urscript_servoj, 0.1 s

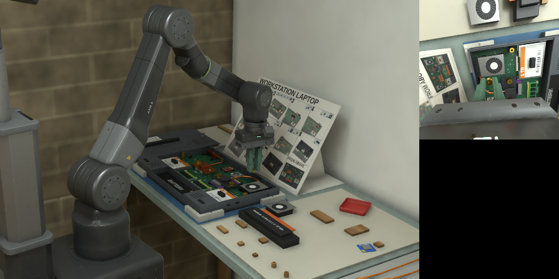R joints -9 40 81 1 59 -71, 587 15 84, 0 1 -100, -98 18 0, 14. Torso joints 480. Base. Camera -621 -1327 827, 58 74 -34, 79 -61 1
servoj([-0.1491, 0.7024, 1.4106, 0.0099, 1.0272, -1.2473])
rq_move(222)
set_torso([0.480])
set_base([0.000, 0.000, 0.0000])

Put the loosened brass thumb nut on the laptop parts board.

servoj([-0.0850, 0.7172, 1.3848, -0.0047, 1.0382, -0.9113])
rq_move(254)
set_base([0.000, 0.000, 0.0002])
